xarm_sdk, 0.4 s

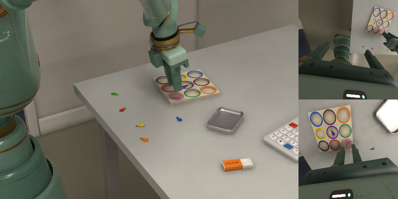R 465 -243 53, 20 8 -98, 12 -99 -6, 22. L 412 -2 256, 0 0 -100, 0 -100 0, 110. Camera 91 -1241 654, 25 82 -52, 95 -31 -3
right.set_servo_cartesian([464.6, -242.6, 53.3, -176.5, -11.8, 6.4])
right.set_gripper_position(170)
left.set_servo_cartesian([412.0, -1.8, 255.9, 180.0, 0.1, 0.0])
left.set_gripper_position(850)

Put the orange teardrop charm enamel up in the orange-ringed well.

right.set_servo_cartesian([404.6, -310.6, 53.4, -176.2, -4.1, -23.3])
left.set_servo_cartesian([411.9, -1.8, 256.0, 180.0, 0.0, 0.0])
